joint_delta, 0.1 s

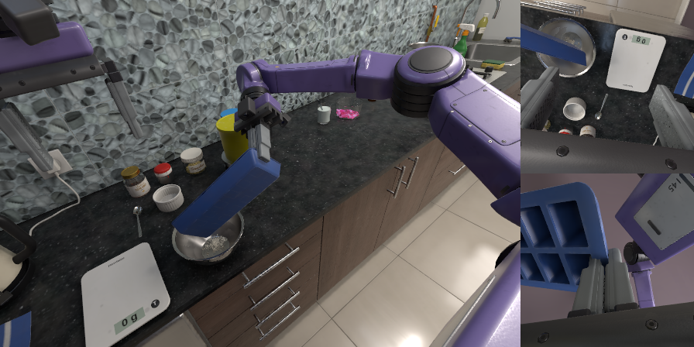R joints 110 26 65 60 115 146 49, 479 -105 284, -75 50 -43, -66 -55 50, 6. L joints 155 16 43 74 13 -120 75, 488 133 413, 0 0 -100, 0 100 0, 94. Torso joints 770. Camera 142 97 542, 69 -40 -61, -57 -82 -11

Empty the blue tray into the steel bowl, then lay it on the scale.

R537493502538452462464499 L500500500500500500500500
